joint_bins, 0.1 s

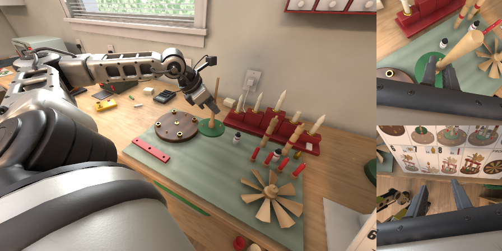R joints 143 98 -122 127 -81 80 -3, 367 -335 1095, 41 28 -87, 57 -82 0, 44. L joints 116 90 -114 123 -93 51 5, 439 315 1048, 57 -31 -76, -48 -88 0, 13. Torso joints 447. Base. Head 49 41. Camera 96 64 1329, 50 57 -65, 75 -66 0

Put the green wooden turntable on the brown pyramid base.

128 128 128 128 128 128 128 101 131 125 135 124 126 138 141 0 128 128 128 128 128 128
